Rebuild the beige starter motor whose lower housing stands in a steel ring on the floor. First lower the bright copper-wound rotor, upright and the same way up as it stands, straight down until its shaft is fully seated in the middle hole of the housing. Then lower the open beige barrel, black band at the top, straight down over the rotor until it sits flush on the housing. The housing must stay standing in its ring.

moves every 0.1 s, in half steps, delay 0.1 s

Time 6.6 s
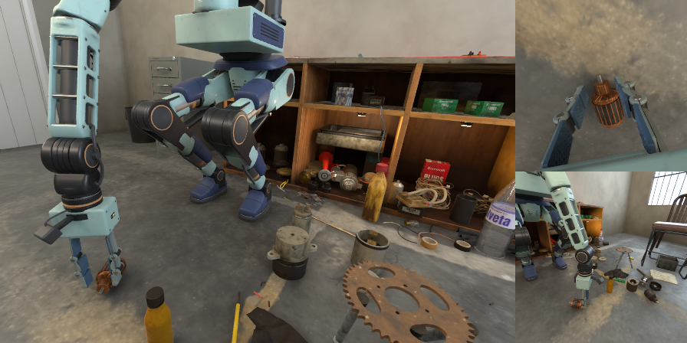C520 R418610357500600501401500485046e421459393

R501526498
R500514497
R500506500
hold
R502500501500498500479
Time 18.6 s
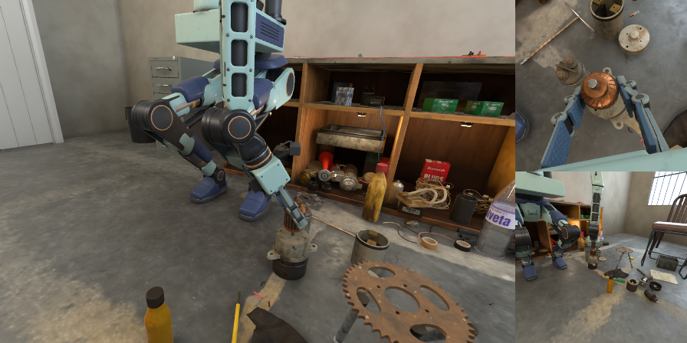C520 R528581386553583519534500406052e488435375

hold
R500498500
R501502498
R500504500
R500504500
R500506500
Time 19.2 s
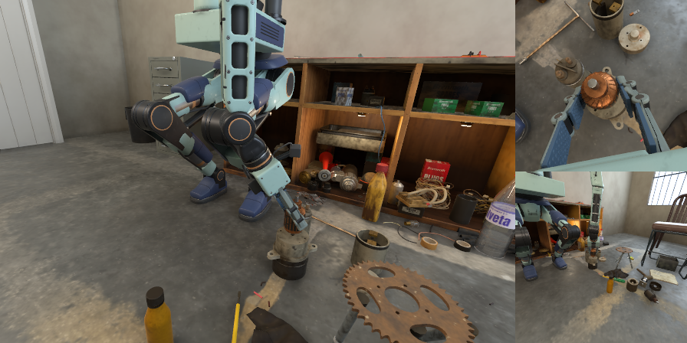C520 R528583386553583519534500406052e488436375

R498506499
R498502499
hold
hold
R500498500
hold
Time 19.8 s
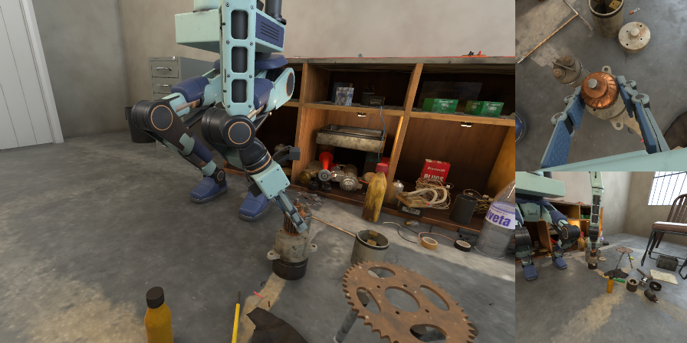C520 R528584386553583519534500406052e488438375

R500504500
R500510500
R500514500
R498516499
R498524499
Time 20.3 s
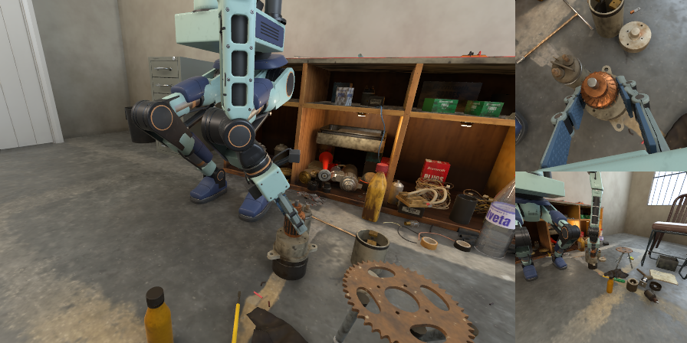C520 R528585386553582519534500406052e488440376

R497530500
hold
hold
R498524499
hold
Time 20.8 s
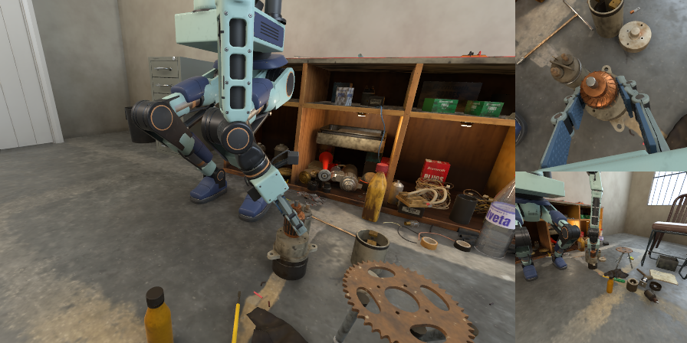C520 R528586386554582520534501406052e487441376

R498522499
R498514499
R498504499
R498498499
R498494499
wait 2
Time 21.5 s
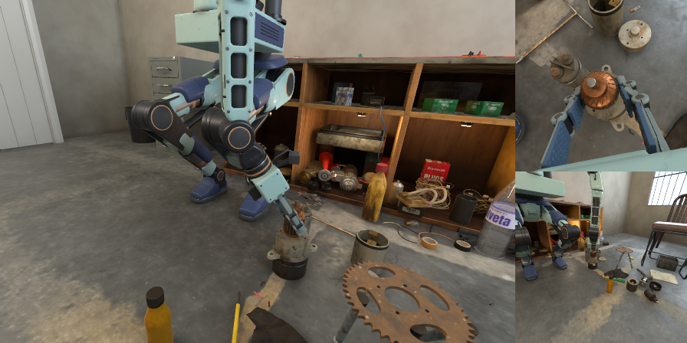C520 R528586386553583519533500406052e487441376

R498496499500500500520
hold
hold
hold
hold
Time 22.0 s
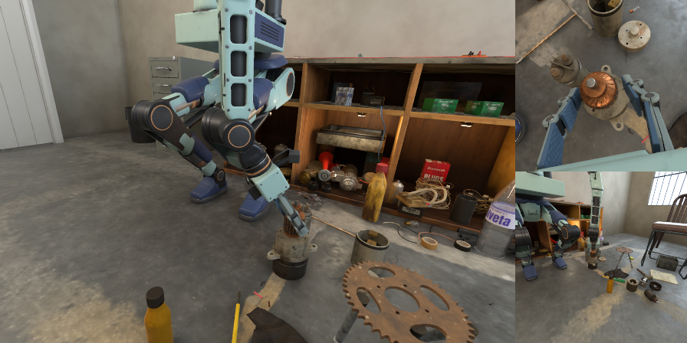C520 R528586386553583519533500406072e487440375

hold
R496482499500498500503
R490458497500500500508e502456491
R483432492
R480416493500500500507
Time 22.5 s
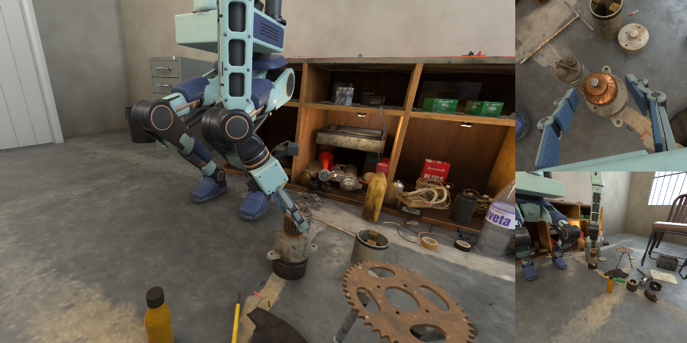C520 R526580386553583519533500406080e487436375

R489408494500500500500
R510414503500504500511
R550454513500516500500e512456504
R584496521502528501514e532500507
R598520529502534501500e564528515
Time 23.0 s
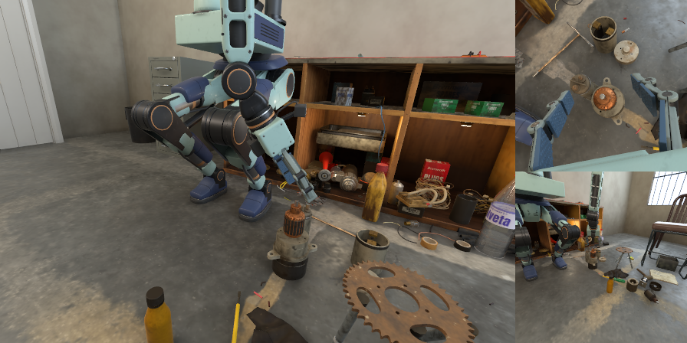C520 R531561386554583514525499403098e486415373

R597524528502536501514
R594528528499534502500
R595530524499534502514
R593540523499536502500
R587550518499534502500
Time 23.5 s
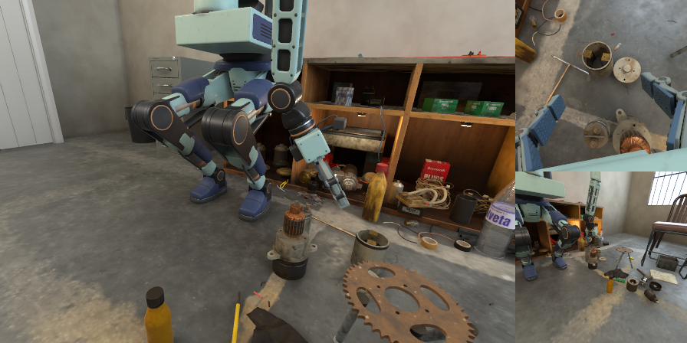C520 R557569394554584497493501400125e508422381

R576562512500522500500
R562568507
R543560503
R526548499
R511526496
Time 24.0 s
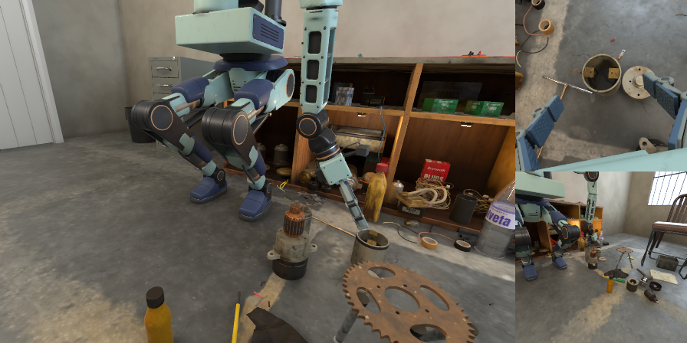C520 R574585396553584490480501402125e522438392

hold
R501498498
hold
R500502500499500502497
R507514498
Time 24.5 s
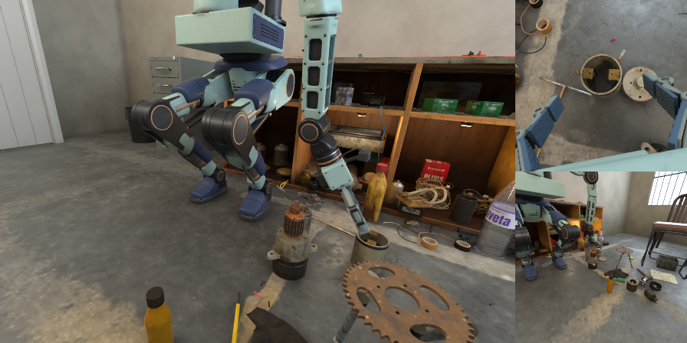C520 R575587396553584490480500402125e523442393

R518528496500500500490
R528542496
R532552494500500500494
R530550493
R528544493498502499497
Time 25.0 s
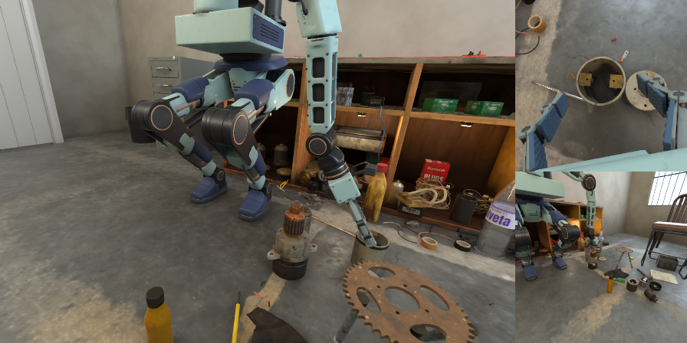C520 R581597395553584490480500402111e523451397

R524534495
R517528498500500500500
R510514497
hold
R500500500
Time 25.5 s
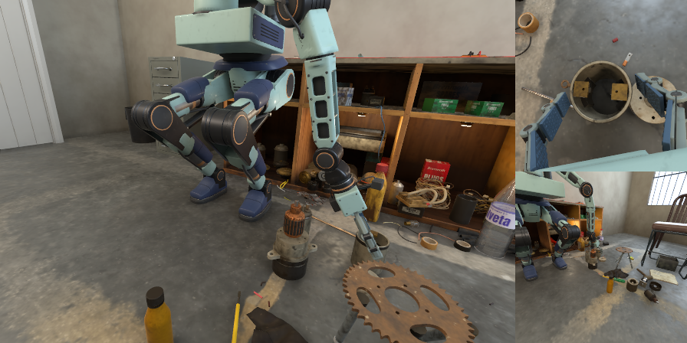C520 R586604393553584489480500402108e522461402

R500500500500500500460
R500500500500500500460
R500500500500500500460
R500500500500500500460
R499500502500500500460
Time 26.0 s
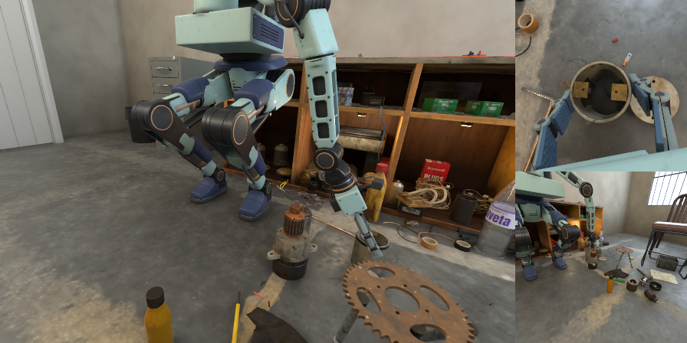C520 R586604393553584489480500402085e522461402

R499500502500500500490
R499500502500500500490
R500500500500500500490
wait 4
R497480500500494500500
R492454501500486500500
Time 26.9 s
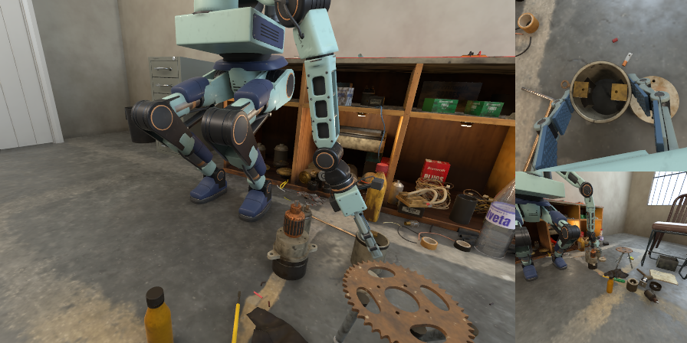C520 R586604393553584489480500402085e522461402

R492418494500478497500
R486392492500472497500
R479384492500468497500
R473384492498468499500
R466390492498468499500
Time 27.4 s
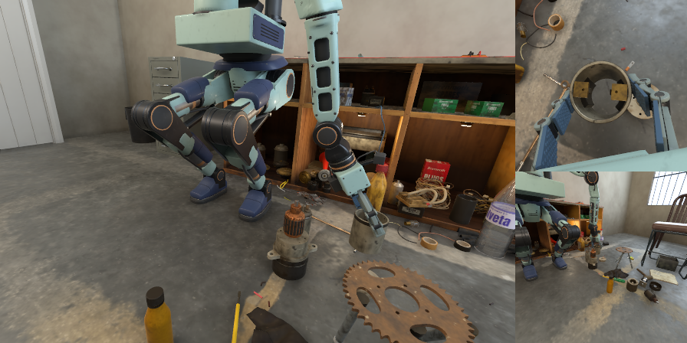C520 R581584394554584501501501400085e517441389

R460394493500468497500
R449406491501468496500e367446437
R444416491501470496500
R435426486500472497500e293528456
R424430480498470496500
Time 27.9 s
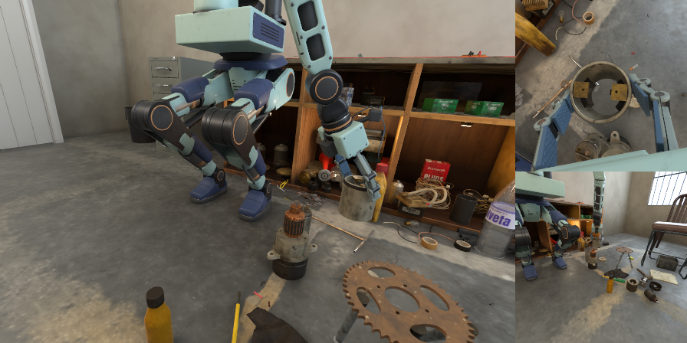C520 R568560393550585517530502405085e488425374

R410438487501468496500
R402452484501468496500
R396468484501468496500
R399482484501470496500
R410492487501474498500
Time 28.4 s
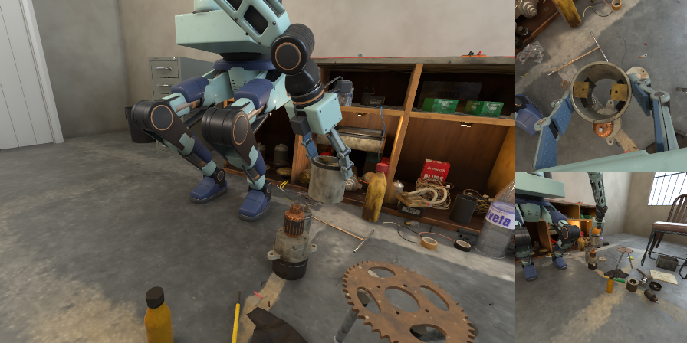C520 R544548388544584531556500417085e445434375

R434496491500480500500
R459498494500488500500
R482498497500494500500
hold
hold
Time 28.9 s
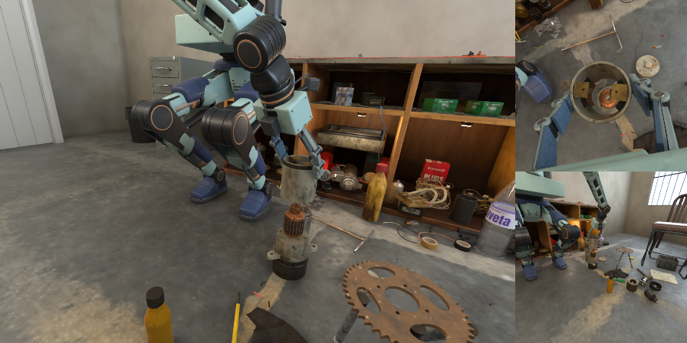C520 R528548386539584538569500427085e433437379

R500496500
R498512499
R497532498
R497548498
R498558499
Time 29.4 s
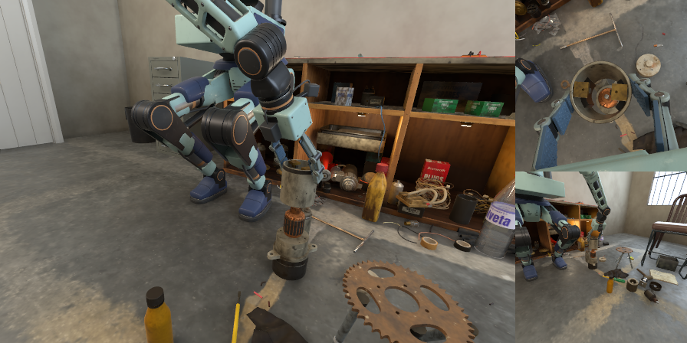C520 R528552386539584538569500428085e434440379

R498564499
R498562499
R498552499
R498538499
R498518499
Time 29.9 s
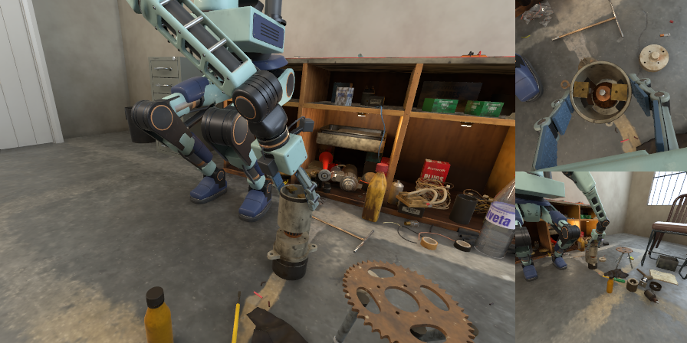C520 R528570386539584538569501428085e438453382

hold
hold
hold
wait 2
R501494498
hold
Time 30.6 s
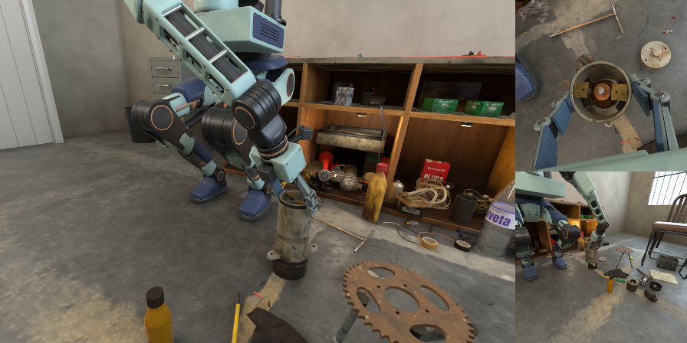C520 R528573386539584538569500428085e439455383

hold
hold
R500500497
R500506497
R500506500
R499500502
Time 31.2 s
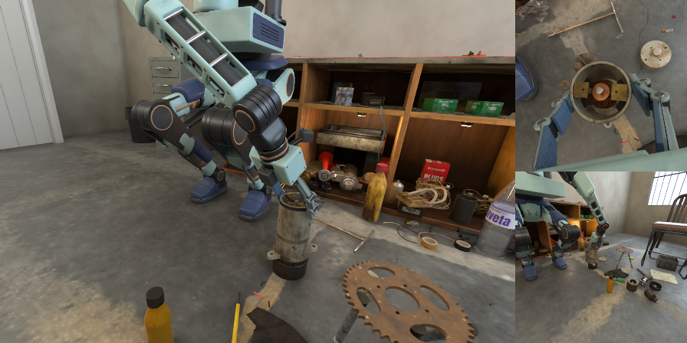C520 R528574386539584538569501428085e439456383

R499496502
R497494500
hold
R500496497e502496497
R501496496e506494495
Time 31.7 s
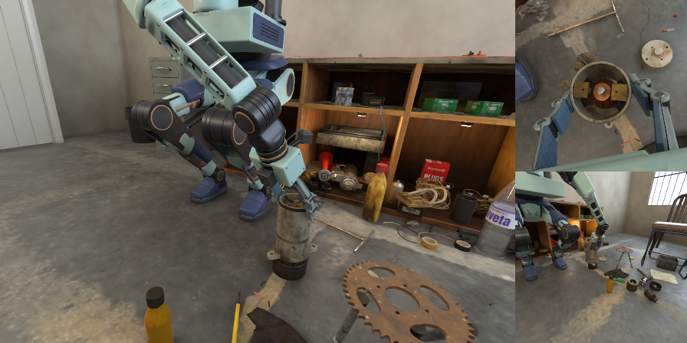C520 R528575387539584538569500428085e439457383

R501496496e508492493
R498496499e509490492
Re506488492
R499494502
R499494502
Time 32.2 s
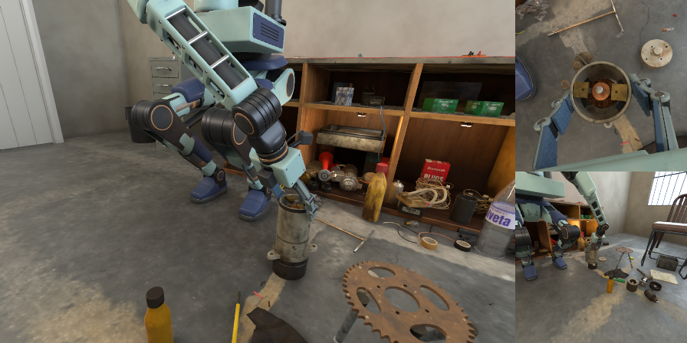C520 R528575386539584538569500428085e441455382

hold
R498496499
R498498499
hold
R500496500
hold
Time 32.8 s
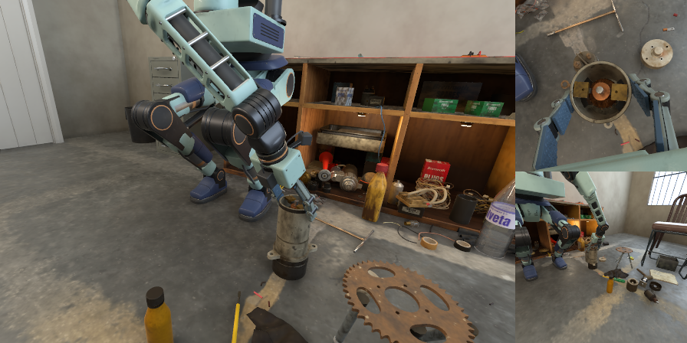C520 R528576386539584537569500428085e441455382

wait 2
R498498499
R498502499
R498506499
R498512499
R498520499
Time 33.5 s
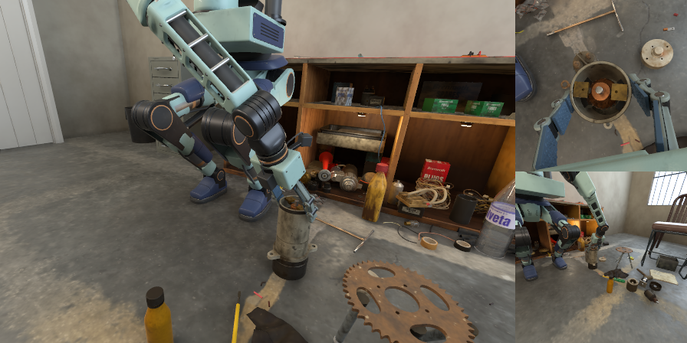C520 R528576386539584538569500428085e442456382

R498526499
hold
hold
R497518500
hold
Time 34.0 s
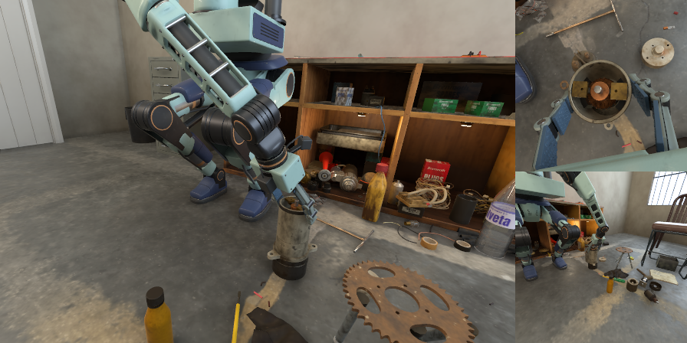C520 R528578386540583538568501427085e442458383

R497514500
R497506500
R497498500
R497492500
R498488499e502488494
Re501490496
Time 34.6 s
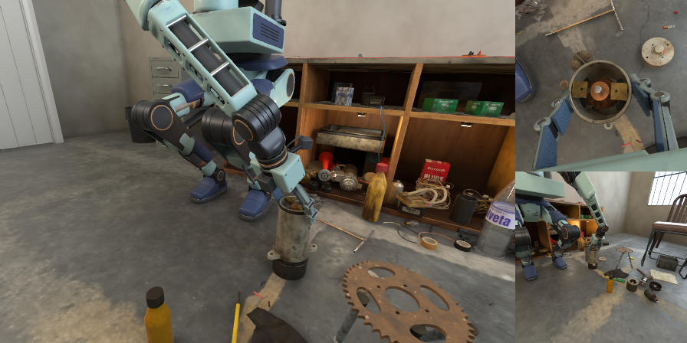C520 R528578386539584538568501427085e442457382

hold
R498488499
hold
R498494499500500500500
hold
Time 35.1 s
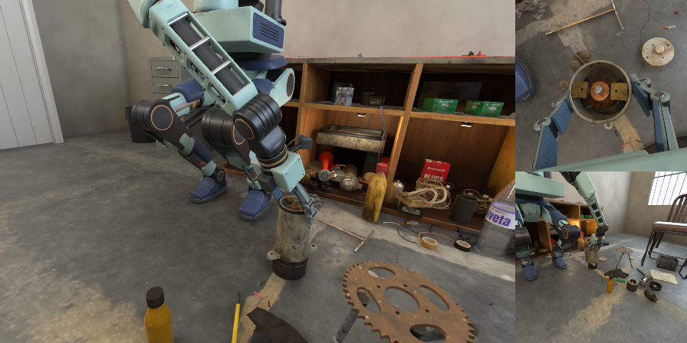C520 R528578386539584537569501427085e442456382

hold
hold
R500500500500500500523
hold
hold
hold
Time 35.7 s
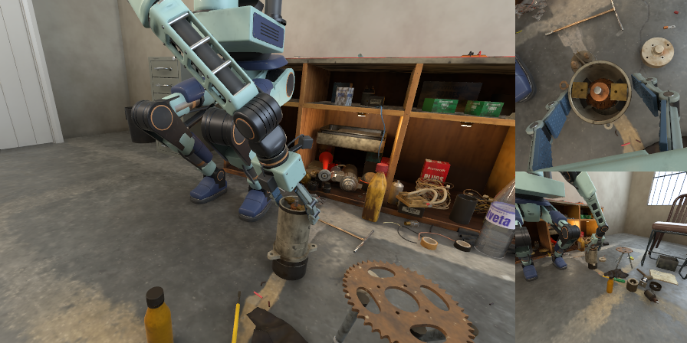C520 R528577386539584537568501427105e443456382

R500500500
R495482496500498497500
R490460493500498497506
R484438485
R480420480500500500510
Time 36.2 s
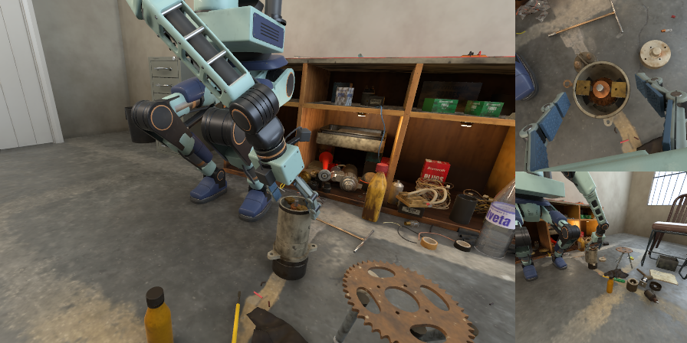C520 R527572385539584537569500428110e440454381

R477410478
R478412479
R482424481
R487442488
R492468494
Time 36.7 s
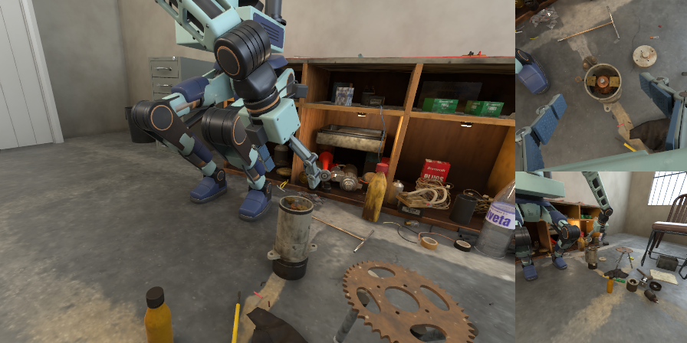C520 R521550380539584537569499427118e430437380

R497490498502500501503
hold
hold
hold
hold
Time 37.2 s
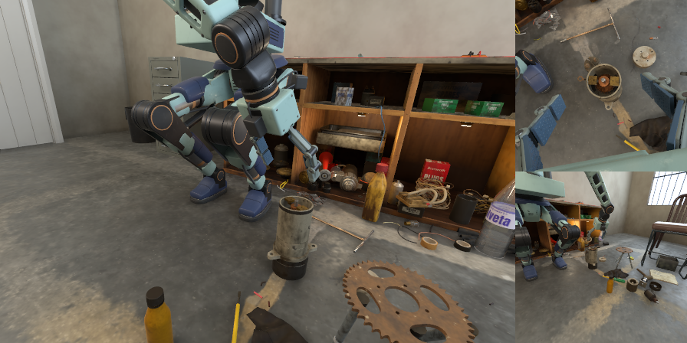C520 R520547379539584537569500427121e429435380

hold
hold
hold
hold
hold
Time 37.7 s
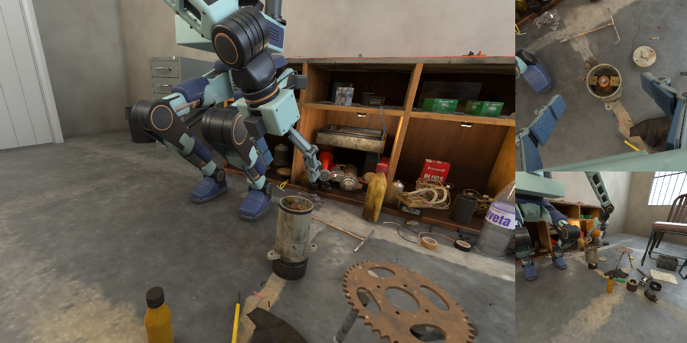C520 R520547379539584537569500427121e429435380

done
